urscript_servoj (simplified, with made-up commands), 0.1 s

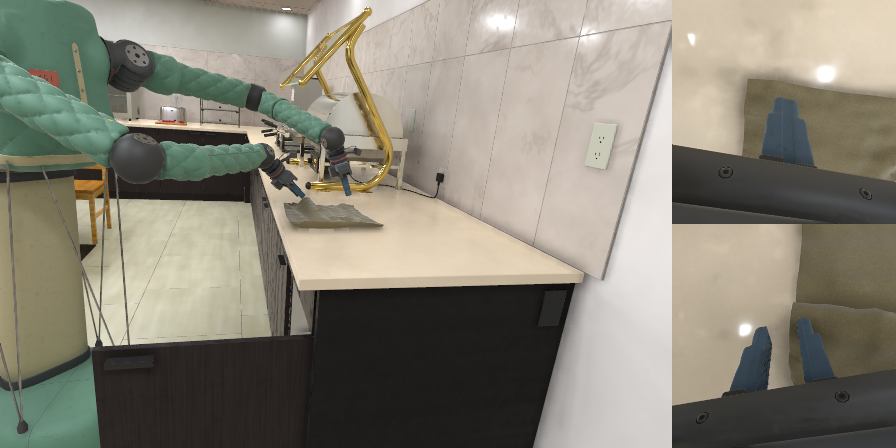R joints 64 -19 -96 79 32 -51 -134, 534 617 918, 31 67 -68, 91 -41 2, 25. L joints 32 84 -47 102 62 -67 -111, 676 732 934, 26 24 -93, 72 -70 2, 0. Torso joints 766. Camera 1428 -616 1248, -49 83 -28, 85 53 8
right: servoj([1.1134, -0.3396, -1.6684, 1.3794, 0.5613, -0.8974, -2.3459])
right: rq_move(197)
left: servoj([0.5647, 1.4611, -0.8211, 1.7741, 1.0771, -1.1669, -1.9381])
left: rq_move(255)
set_torso([0.766])

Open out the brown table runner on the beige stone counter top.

left: servoj([0.5608, 1.4633, -0.8228, 1.7747, 1.0736, -1.1588, -1.9351])
